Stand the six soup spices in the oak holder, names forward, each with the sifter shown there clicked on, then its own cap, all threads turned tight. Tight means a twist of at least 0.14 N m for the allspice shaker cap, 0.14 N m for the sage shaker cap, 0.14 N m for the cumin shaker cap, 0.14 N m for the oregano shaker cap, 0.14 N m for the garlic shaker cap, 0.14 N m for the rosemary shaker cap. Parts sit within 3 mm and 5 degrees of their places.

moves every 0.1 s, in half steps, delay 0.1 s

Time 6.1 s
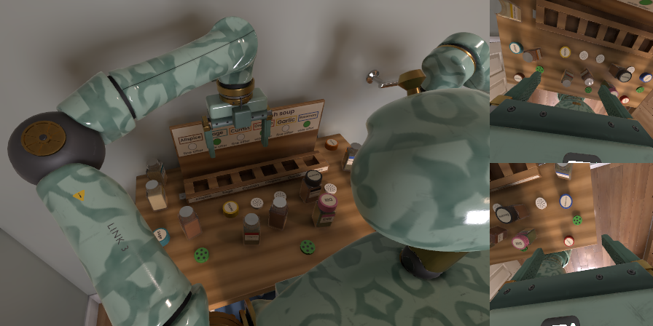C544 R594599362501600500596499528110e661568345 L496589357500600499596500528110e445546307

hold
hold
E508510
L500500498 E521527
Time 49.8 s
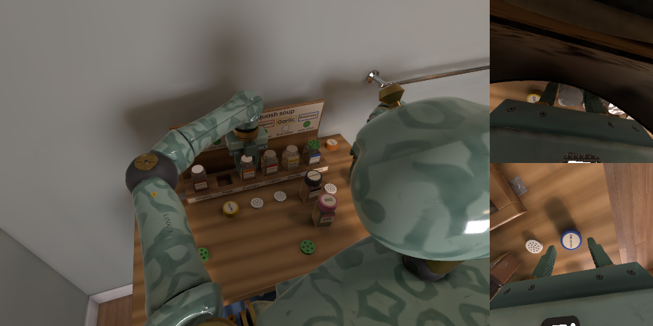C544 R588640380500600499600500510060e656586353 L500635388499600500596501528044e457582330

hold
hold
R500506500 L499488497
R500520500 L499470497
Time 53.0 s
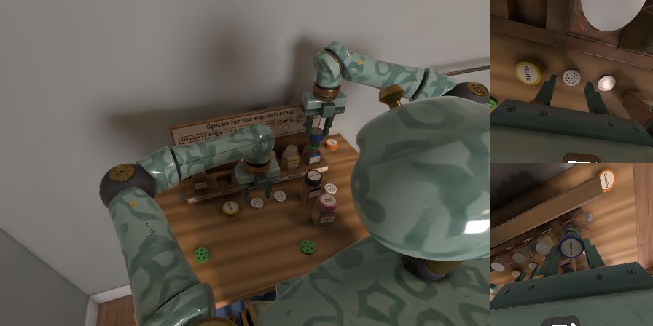C544 R554615402501600499600500510044e617570369 L507644365500600500596500527054e447583325

hold
R503516499
R502534501
R502542501499500502500
R500538500
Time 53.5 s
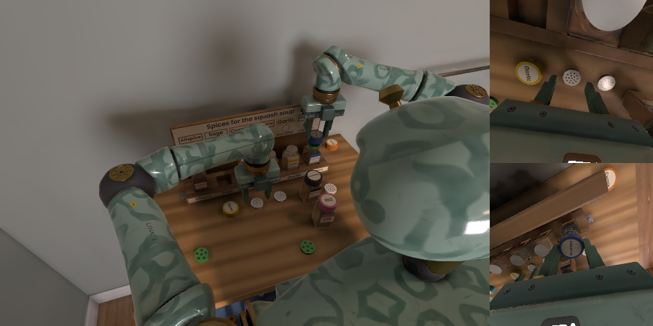C544 R554619402501600499599500510044e617572369 L507644365500600500596500527054e447583325

R501526498
R501516498500506500500
R501508498500544500500
R501506498500586500500e501524504
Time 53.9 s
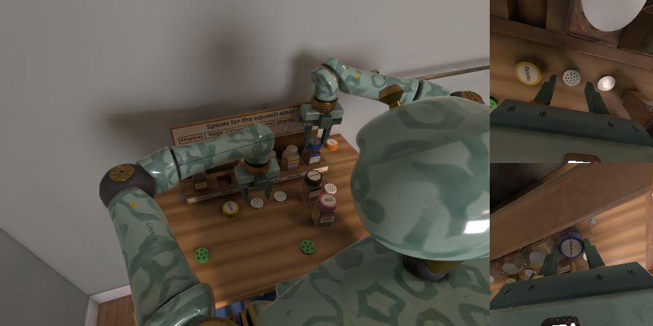C544 R554625402500600499600500509044e618576369 L507644365500600500596500527054e447583325

R501506498500608500500
R500506500498612499500
R501506498498612499500
R501504498500612500500
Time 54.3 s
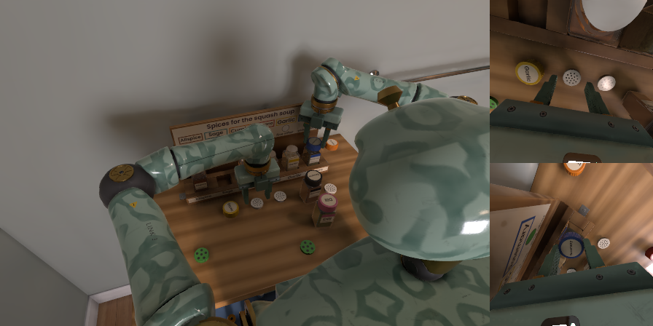C544 R553625402500600499583500444044e618580370 L507644365500600500596500527054e447584325

R503504499500614500500e499528502
R501504498500614500500
R501504496498614499500
R501504496498612499500
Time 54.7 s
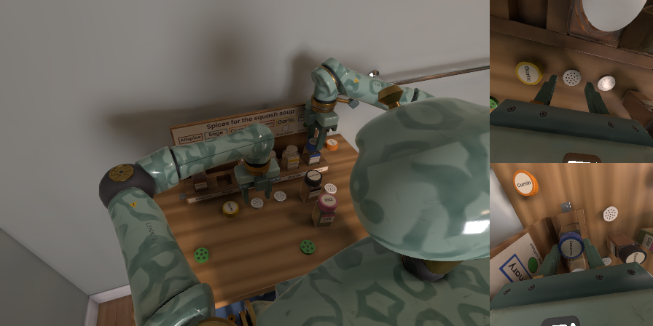C544 R553625402500600500517500401044e617584371 L507644365500600500596500527054e447583325

R501504498498612499500
R501504498498612499500e497512501
R501504498498614499500e500504500
R501504496500614500500
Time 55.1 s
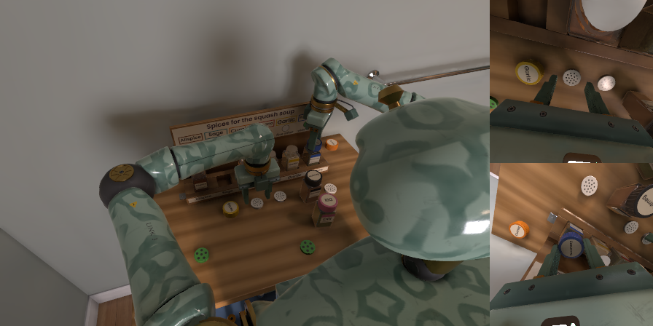C544 R553625402500600499441499419044e617587371 L507644365500600500596500527054e447584325

R501504496500612500500e500504500
R501504496498608499500e500498500
R501504498498582499500
R501504498498552499510
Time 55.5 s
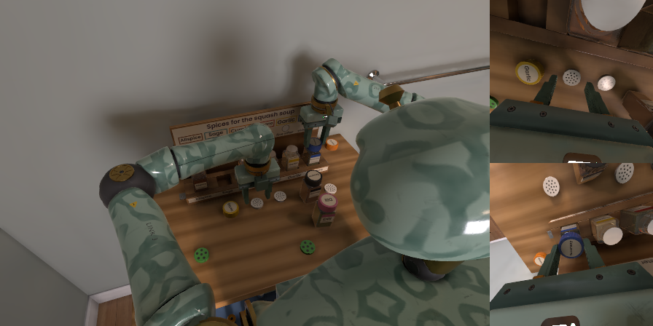C544 R553625402500600500401500485044e617587371 L507644365500600500596500527054e447583325

R501502498498524499509
hold
hold
R499498497500492500500 L501498498
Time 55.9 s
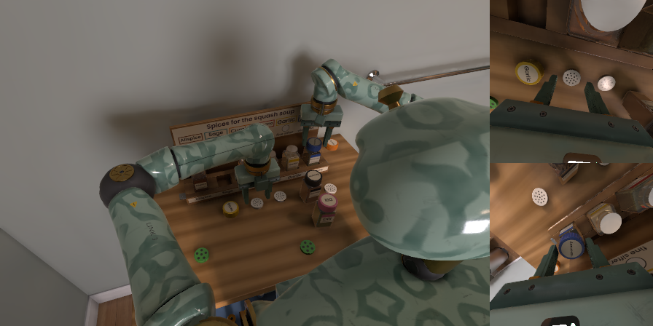C544 R554625402500600499400500509053e616588371 L507644365500600500596500527054e447584325

R501498498500454500500
R501500498500412500500
R501498498500390500500
R501498498500386500500
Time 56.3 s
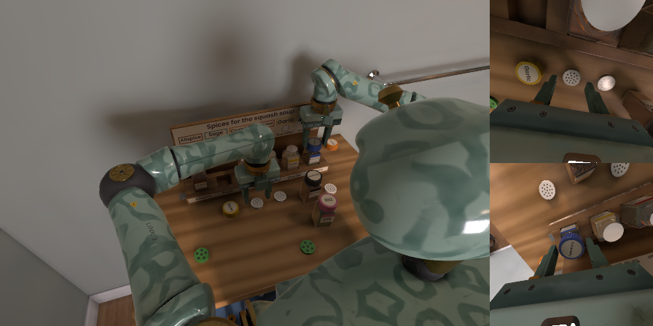C544 R554625402500600499403500477053e617586371 L507644365500600500596500527054e447583325

R501498498499384502500
R501500498499384502500
R501500498499384502500
R500498500502386501500e503490499
